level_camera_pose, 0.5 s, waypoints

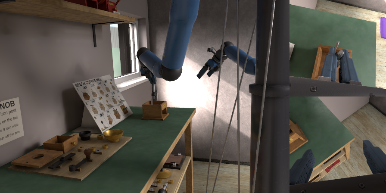R 360 179 1594, -47 71 53, 74 0 67, 94. L 41 194 1552, 22 75 63, 95 0 -33, 11. Base. Camera 1219, -1 18 98, 100 6 0
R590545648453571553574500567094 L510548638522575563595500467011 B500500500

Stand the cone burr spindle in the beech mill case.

L510550638522575562594500467000
